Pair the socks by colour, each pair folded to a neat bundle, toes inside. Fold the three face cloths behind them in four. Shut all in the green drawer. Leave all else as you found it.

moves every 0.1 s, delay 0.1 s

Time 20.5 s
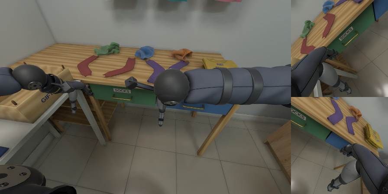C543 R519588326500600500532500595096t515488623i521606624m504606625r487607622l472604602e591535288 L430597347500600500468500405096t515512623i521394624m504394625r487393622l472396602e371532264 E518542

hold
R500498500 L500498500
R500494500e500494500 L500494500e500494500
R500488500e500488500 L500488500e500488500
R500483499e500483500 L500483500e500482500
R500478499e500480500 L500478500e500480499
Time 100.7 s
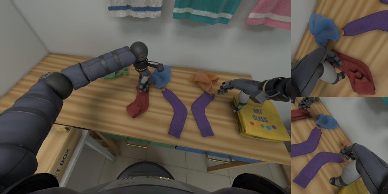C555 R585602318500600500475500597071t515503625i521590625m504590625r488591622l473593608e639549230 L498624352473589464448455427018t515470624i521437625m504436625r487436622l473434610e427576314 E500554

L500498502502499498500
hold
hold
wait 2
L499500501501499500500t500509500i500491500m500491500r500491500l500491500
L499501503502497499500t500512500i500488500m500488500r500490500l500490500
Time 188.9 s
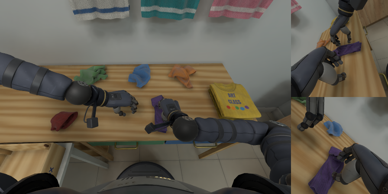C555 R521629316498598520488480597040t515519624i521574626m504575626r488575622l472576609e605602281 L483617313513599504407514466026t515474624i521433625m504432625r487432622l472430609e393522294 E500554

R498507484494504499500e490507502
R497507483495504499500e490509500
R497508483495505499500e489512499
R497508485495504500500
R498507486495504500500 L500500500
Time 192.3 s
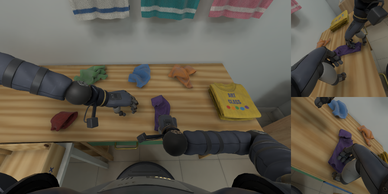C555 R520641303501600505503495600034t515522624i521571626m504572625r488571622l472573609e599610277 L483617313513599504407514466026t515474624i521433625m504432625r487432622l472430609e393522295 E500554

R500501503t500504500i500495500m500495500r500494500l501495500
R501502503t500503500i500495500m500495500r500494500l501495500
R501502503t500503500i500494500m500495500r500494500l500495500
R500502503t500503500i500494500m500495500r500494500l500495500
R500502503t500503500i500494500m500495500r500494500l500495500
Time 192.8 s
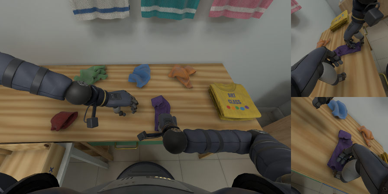C555 R521641305501600506503494600022t515527624i521564626m504564625r488562622l472565609e599610277 L483617313513599504407514466026t515474624i521433625m504432625r487432622l472430609e393522295 E500554

R500502503t500504500i500494500m500495500r500494500l500495500
R500502503t500504500i500494499m500495500r500494500l500495500
R500502503t500504500i500493499m500495500r500494500l500495500
R500502503t499504500i500494500m500495500r500494499l500495500
R500502503t499505500m500496500r500494499l500494500
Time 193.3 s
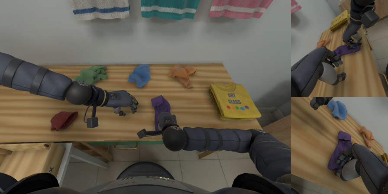C555 R521641307501600506503494600009t515532624i521556626m504556625r488553622l472557609e599609278 L483617313513599504407514466026t515474624i521433625m504432625r487432622l472430609e393522295 E500554

R500503502t500505500i500495500m500496500r500495500l500494500
Rt500505500i500494499m500496500r500496500l500494500
Rt500506500i501494499m500496500
R500503500t500507499i500496499m500495500l501497500
Rt500504499i500499499m500495500
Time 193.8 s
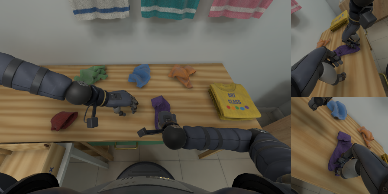C555 R521641308501600506503494600001t515534626i521551626m504551625r488547621l472549610e599609278 L483617313513599504407514466026t515474624i521433625m504432625r487432622l472430609e393522295 E500554

Rt500506499i499497499m500499500
Rt501517495i499492497m500498498
Rt503528489i499487494m500495496
Rt504535484i498482492m501492496
hold
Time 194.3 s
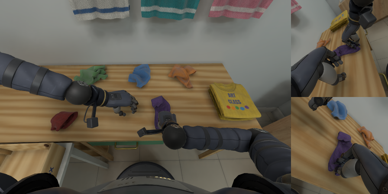C555 R521641308501600505503495600000t516537625i523550626m504550625r488547621l473549610e599609278 L483617313513599504407514466026t515474624i521433625m504432625r487432622l472430609e393522295 E500554

hold
hold
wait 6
R500498501499499500500
R500496501497499500500
R500492503496499500500
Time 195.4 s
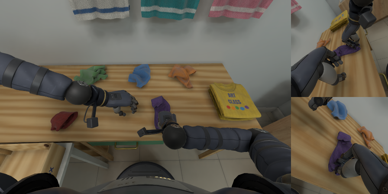C555 R521641308501600504502496600000t515537625i522550626m505550625r488547621l473549610e599609279 L483617313513599504407514466026t515474624i521433625m504432625r487432622l472430609e393522295 E500554

R500488504494498501500
R500485505493498501500
R500484506493498500500
R500485507492498500500
R500487508492497500500
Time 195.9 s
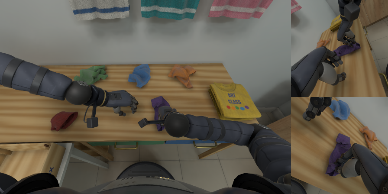C555 R520634309500600493499507600000t515538625i522550626m505550625r488547621l473549610e599606283 L483617313513599504407514466026t515474624i521433625m504432625r487432622l472430609e393522295 E500554

R500488510491497500500
R500488512490498499500
R499489513490498499500e495489515
R499490513490498500500e498484517
R500492515490497500500e500480517
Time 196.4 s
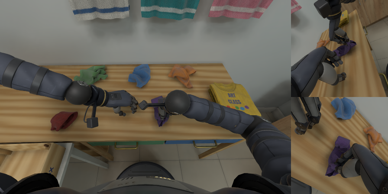C555 R520628315501597475495525597000t515538625i522550626m505550625r488547621l473549610e597600290 L483617313513599504407514466026t515474624i521433625m504432625r487432622l472430609e393522294 E500554

R500493517489497499500e500478518
R499495518489497499500e498476518
R499496518489497499500e497478517
R499497515491498499500e497482513
R499497510494499500500e498488509
